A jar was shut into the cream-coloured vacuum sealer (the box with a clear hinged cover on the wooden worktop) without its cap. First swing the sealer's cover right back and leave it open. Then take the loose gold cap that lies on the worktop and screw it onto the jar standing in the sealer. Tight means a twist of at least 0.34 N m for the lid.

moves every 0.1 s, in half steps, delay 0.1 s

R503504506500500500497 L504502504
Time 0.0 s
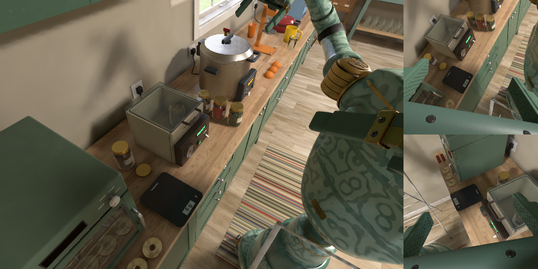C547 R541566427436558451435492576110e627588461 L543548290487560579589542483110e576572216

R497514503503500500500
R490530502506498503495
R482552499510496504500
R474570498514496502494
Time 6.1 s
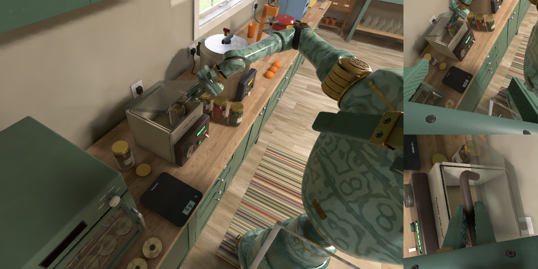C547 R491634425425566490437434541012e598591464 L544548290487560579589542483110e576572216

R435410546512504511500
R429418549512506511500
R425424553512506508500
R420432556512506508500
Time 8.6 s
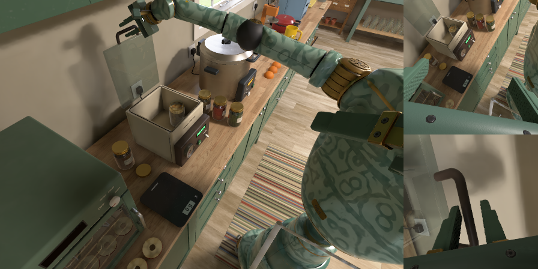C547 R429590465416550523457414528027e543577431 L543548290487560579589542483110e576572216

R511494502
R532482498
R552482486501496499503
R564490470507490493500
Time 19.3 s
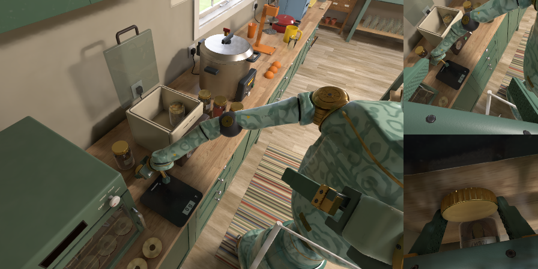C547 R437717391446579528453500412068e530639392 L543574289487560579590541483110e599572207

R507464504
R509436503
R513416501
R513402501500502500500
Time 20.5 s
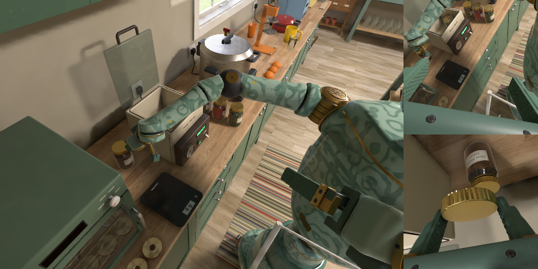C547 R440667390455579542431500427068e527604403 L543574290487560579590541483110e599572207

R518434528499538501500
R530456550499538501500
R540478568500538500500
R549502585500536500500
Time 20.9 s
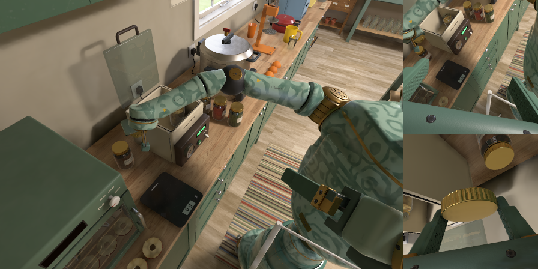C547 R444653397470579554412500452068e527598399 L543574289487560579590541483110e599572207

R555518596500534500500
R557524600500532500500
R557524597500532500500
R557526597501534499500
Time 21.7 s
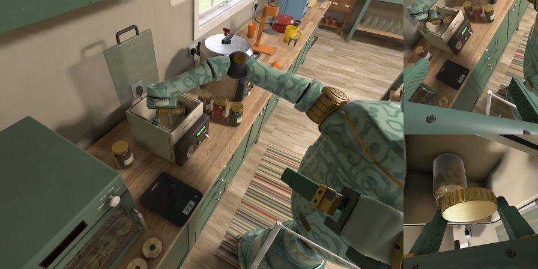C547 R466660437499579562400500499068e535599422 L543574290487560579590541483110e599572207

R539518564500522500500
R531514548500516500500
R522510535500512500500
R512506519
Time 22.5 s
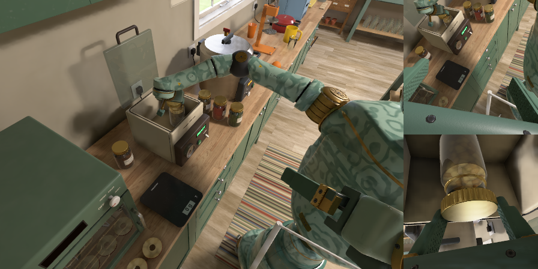C547 R474664450510579561401500516068e539602429 L543574290487560579590541483110e599572207

R506508514
R509514525
R509520525
R508520518
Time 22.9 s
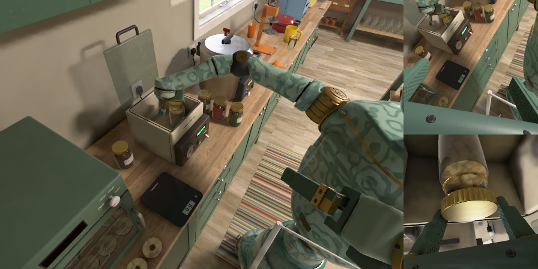C547 R475665453510579561401500516068e540602431 L543574290487560579590541483110e599572207

R503514511
R503506506
hold
hold
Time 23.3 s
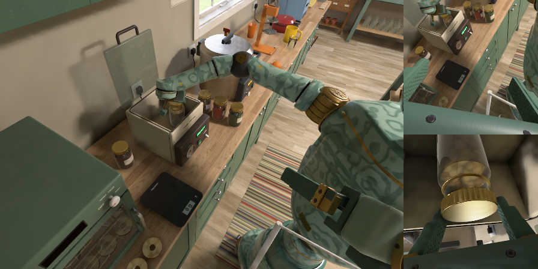C547 R476667455510579561401500516068e540604432 L543574290487560579590541483110e599572207

hold
hold
R500504503
R499504504
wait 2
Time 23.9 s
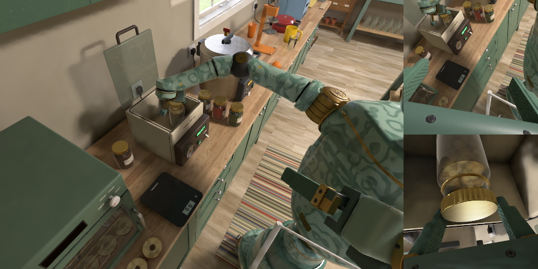C547 R476667455510579561401500516068e540604431 L543574290487560579590541483110e599572207

hold
R503508503
R504512504
R503514506
R502516504
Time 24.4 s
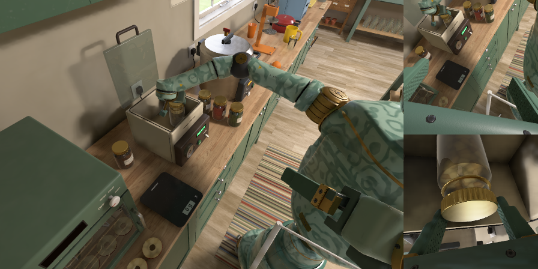C547 R476669455510579561401500516068e540604432 L543574290487560579590541483110e599572207

R500516503
R501516501
R502516504
R502516504
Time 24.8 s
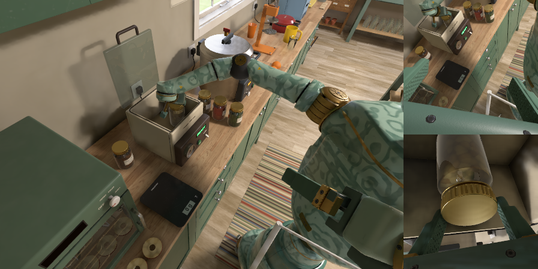C547 R476671455510578561401500516068e540605431 L543574289487560579590541483110e599572207

R500514503
hold
hold
R501506501
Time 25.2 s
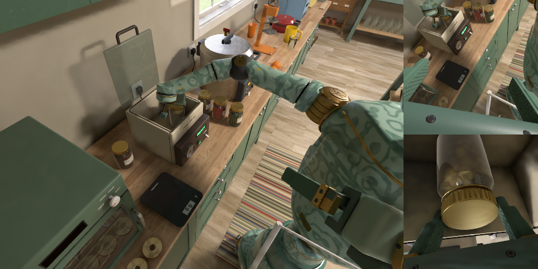C547 R476672455510578561401500516068e539606431 L543574290487560579590541483110e599572207

hold
hold
R500502503490500502500
R501498501483500503500
R502498504483500503500
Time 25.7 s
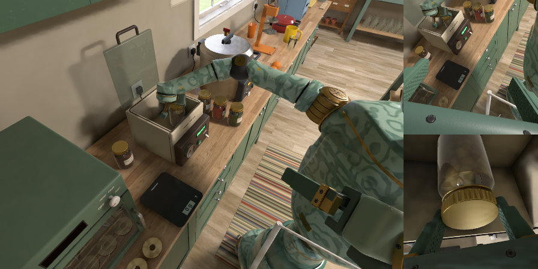C547 R476672455510580559401500516067e540606432 L543574289487560579590541483110e599572207

R503498506486500503500
R503500506492500500500
R502502507
R500508506
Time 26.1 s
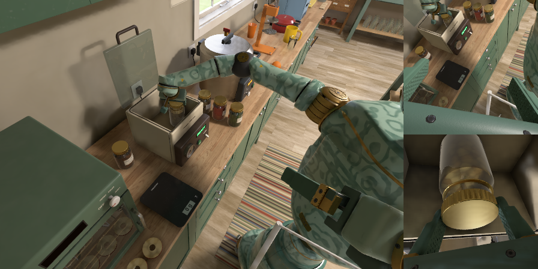C547 R476671456508586551401500516067e542605434 L543574290487560579590541483110e599572207

R500510503
R501510501499500501500
R501510501
R503510503497500500500
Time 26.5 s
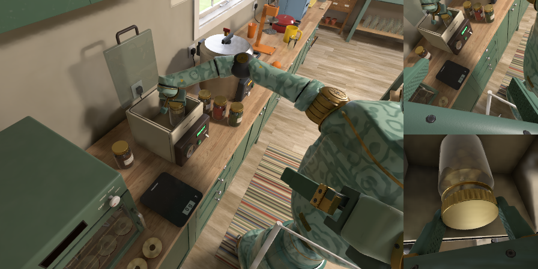C547 R476672456508586551401500516067e542606434 L543574290487560579590541483110e599572207

R500510503
R500508503497500500500
hold
hold
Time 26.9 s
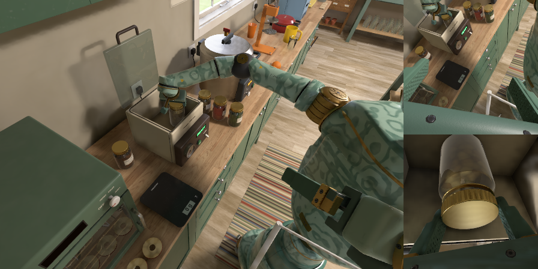C547 R476673456508587549401500516067e542606434 L543574289487560579590541483110e599572207

R502504504500500500512
R503502503
R501502501492500500500
R501502501482498502500
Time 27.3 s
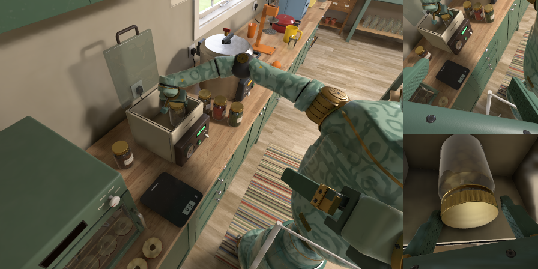C547 R476673456508587549401500516079e542606435 L543574290487560579590541483110e599572207

R501502501473496502500
R500502500469496504500
R499504499466496504500
R499504499466496504500
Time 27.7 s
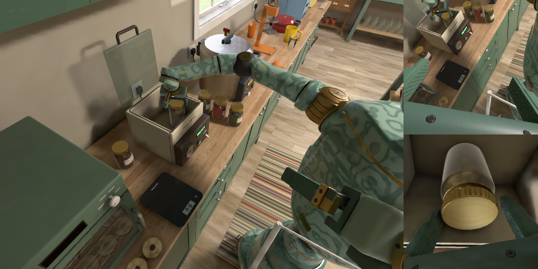C547 R476672455505594533401500514079e545607438 L543574290487560579590541483110e599572207

R500502497466496504500
R501502499468496505500
R500502500472496504500
R499504501480498503500
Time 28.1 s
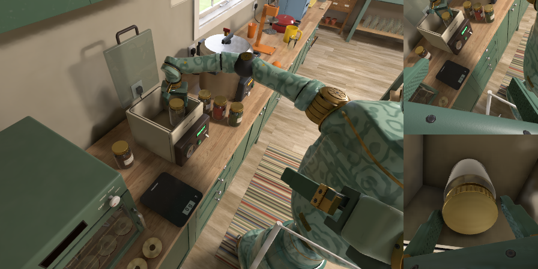C547 R476672454501600509401500510079e547608440 L543574290487560579590541483110e599572207

R499504501490500502500
hold
hold
R500504506500500500495
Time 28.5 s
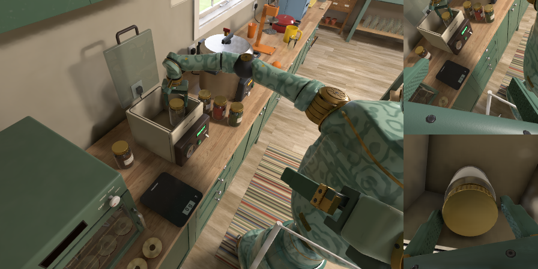C547 R476672454500600500400500510079e546609439 L543574290487560579590541483110e599572207

R502506507499500499460
R500506506499500499460
R500506506500500500490
R500506506500500500490
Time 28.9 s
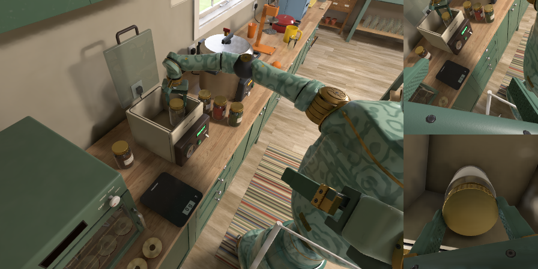C547 R476672454500600500400500510067e546610439 L543574289487560579590541483110e599572207

R500506506500502500490
R500508506500510500500
R499510504500526500500
R500510503500550500500
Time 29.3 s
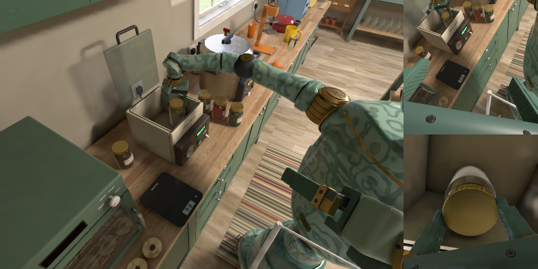C547 R476672454500600500401500512067e546610439 L543574289487560579590541483110e599572207

R499510501500570500500
R497510497500588500500
R494512492501602501500
R494512489500608503500
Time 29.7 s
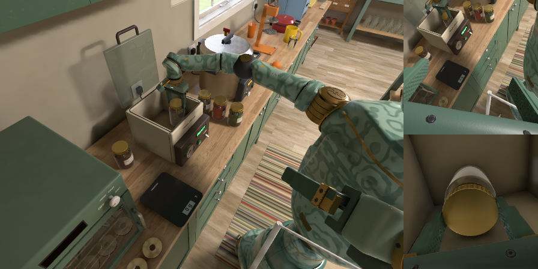C547 R476672454500600500418500558067e546610439 L543574290487560579590541483110e599572207

R493512490500608503500
R494514495500608503500 L499502507
R496514499500606503500
R499512504500608503500
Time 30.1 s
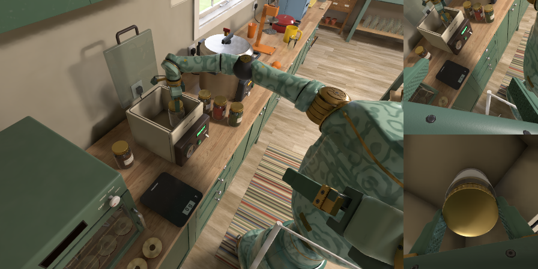C547 R475672451500600500485500599067e545610438 L543574289487560579590541484110e599572207

R499512507501608501500
R499514507501608501500
R499514507501608501500 L500502506
R499514507501608501500
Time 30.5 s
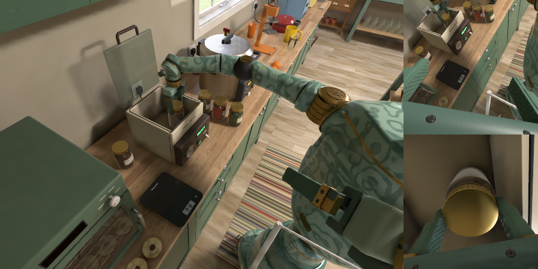C547 R475673451500600499552501586067e545611438 L543574289487560579590541483110e599572207

R499514507501608501500
R499514507501608501500
R500514506501608501500
R500514506501608501500
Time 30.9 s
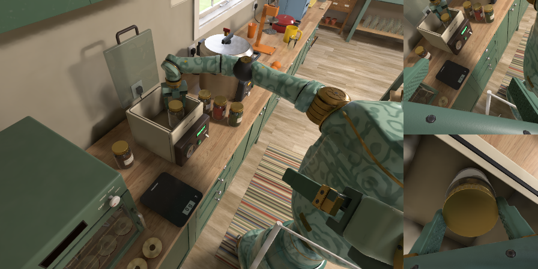C547 R475673451500600500599500512067e546612439 L543574289487560579590541483110e599572207

R500514506499608501500
R500514506500608503500
R500514506501608501500
R500514506501608501500
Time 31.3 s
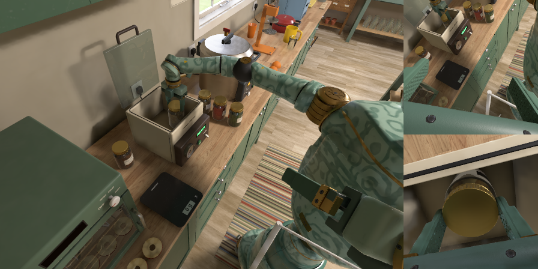C547 R475673451500600500578500437067e546613439 L543574289487560579590541483110e599572207

R499514504500600503500
R500514506501562501500
R499512504500524500500
hold
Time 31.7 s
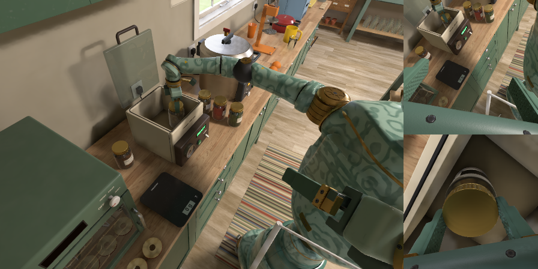C547 R475673451500600500523500403067e546614439 L543574289487560579590541483110e599572207

hold
hold
L499502510
L496502521501500501500e505504494
L493504534504500501500e501502499
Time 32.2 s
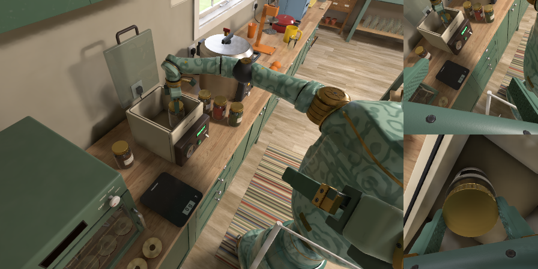C547 R475673451500600500520500402067e546614439 L543574290487560579589541484110e599572207

L490506548506498500500e493502502
L488510563507498498500e489500506
L487510575511496497500e485498510
L489512585514494497500e482498513
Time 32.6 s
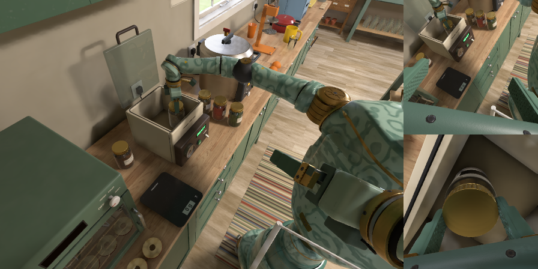C547 R475673451500600499520499402067e546614438 L541576300486556582590542486110e597569210

L489516597515494495500e479494516
L489520602518492492500e477494522
L491524606521488489500e475494523
L492528605522484485500e475496526
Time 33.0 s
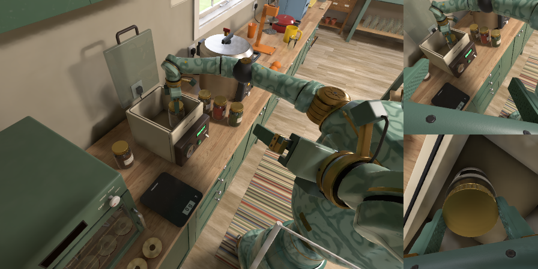C547 R475673451500600499520499402067e545614438 L539578317485548586592539495110e591565218

L492532602524482484500e475494529
L492540596524480484500e474496531
L492546588522476482500
L491552577521472481500
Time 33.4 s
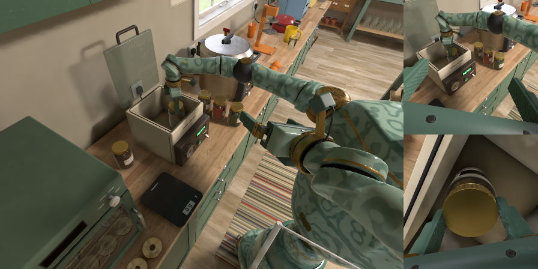C547 R475673451500600499520499402067e546614438 L537586340477534591596525515110e585560229

L489556564521472481500
L490560551518470484500
L489562539514468485500
L490562526512468487500
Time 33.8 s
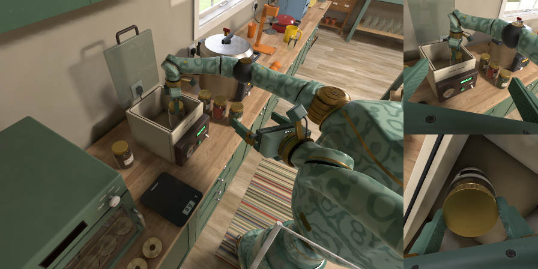C547 R475673451500600499520499402067e545614438 L534599352461526588592509538110e579557243

L489560515511470491500e484510520
L490556505508472494500e488508519
L492548500506476497500e491506516
L494544497503478500500e490506510
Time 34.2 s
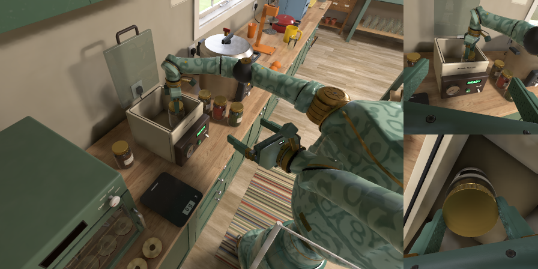C547 R475673451500600499520499402067e546614439 L532609354446523581584500555110e576556255

L496536493501480501500e493506504
L497530492501484501500e494506497
L498522496501488501500e496506493
L500516500e497504486
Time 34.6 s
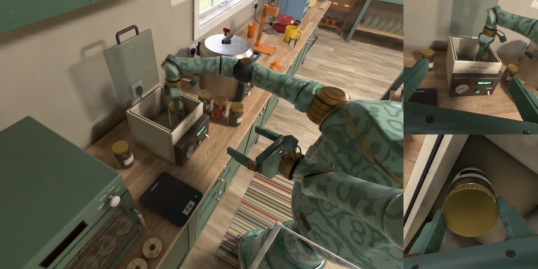C547 R475673451500600499520499402067e545614438 L531618351434521572574499567110e575556262

L499508501499496501500e499504477
Le499504472
hold
hold
hold
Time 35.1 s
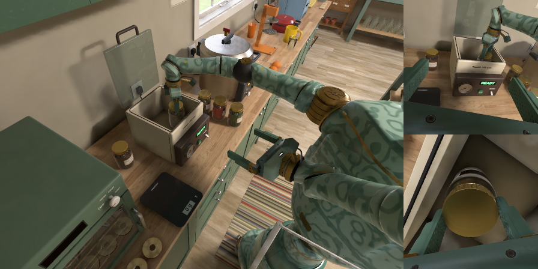C547 R475673451500600499520499402067e546614438 L531619350432521571572500569110e574556265

hold
hold
L500504508
L500504511
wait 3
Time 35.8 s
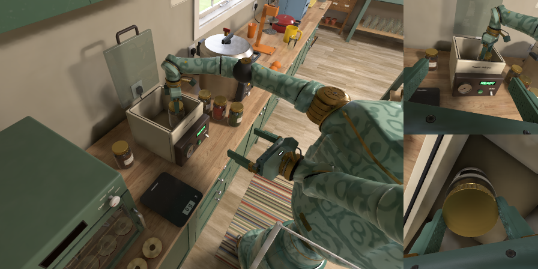C547 R475673451500600499520499402067e545614438 L531619351432521571572500569110e574556265

R502486504
R503458503
R507424498501498501500
R514400494500494500500
